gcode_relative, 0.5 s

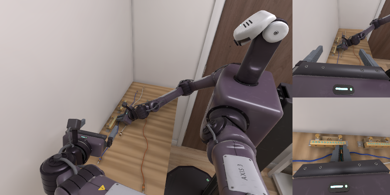R 617 70 34, 80 6 -60, 24 -94 22, 10. L 458 351 327, 36 -87 -33, -93 -35 -10, 110. Base. Camera 153 578 730, 37 -70 -61, -87 -49 3

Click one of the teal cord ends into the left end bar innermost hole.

T1 G91 G1 X1.8 Y-1.5 Z1.3 A11.4 B3.1 C0.2 S0.0
T2 G91 G1 X-0.5 Y-0.3 Z0.3
